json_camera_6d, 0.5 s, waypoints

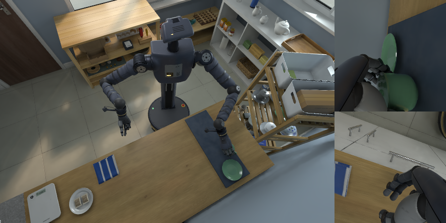R -305 156 1097, 10 99 -13, -5 14 99, 24, tips 15 27 124, 24 66 125, 6 66 126, -10 40 66, -22 39 59. L 440 271 1154, 59 49 64, 12 -84 53, 65, tips 15 -8 125, 21 -87 125, 4 -89 125, -13 -87 122, -28 -85 109. Base. Camera 1201, 1 -45 -89
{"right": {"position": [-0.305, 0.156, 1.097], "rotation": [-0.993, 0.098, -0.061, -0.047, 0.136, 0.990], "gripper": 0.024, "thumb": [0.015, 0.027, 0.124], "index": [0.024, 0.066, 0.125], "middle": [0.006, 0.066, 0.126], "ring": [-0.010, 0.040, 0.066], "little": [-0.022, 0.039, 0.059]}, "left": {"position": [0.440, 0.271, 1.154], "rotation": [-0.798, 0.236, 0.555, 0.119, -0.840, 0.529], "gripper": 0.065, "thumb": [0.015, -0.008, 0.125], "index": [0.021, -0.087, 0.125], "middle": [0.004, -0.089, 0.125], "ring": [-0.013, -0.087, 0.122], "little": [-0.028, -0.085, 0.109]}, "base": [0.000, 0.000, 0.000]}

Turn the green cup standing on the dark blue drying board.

{"right": {"position": [-0.305, 0.156, 1.097], "rotation": [-0.993, 0.098, -0.061, -0.048, 0.136, 0.990], "gripper": 0.024, "thumb": [0.015, 0.028, 0.124], "index": [0.024, 0.066, 0.125], "middle": [0.006, 0.067, 0.126], "ring": [-0.010, 0.040, 0.066], "little": [-0.021, 0.039, 0.059]}, "left": {"position": [0.440, 0.269, 1.152], "rotation": [-0.790, 0.205, 0.578, 0.171, -0.832, 0.528], "gripper": 0.050, "thumb": [0.016, -0.029, 0.122], "index": [0.021, -0.074, 0.125], "middle": [0.004, -0.080, 0.124], "ring": [-0.012, -0.082, 0.122], "little": [-0.028, -0.084, 0.109]}, "base": [0.000, 0.000, 0.000]}
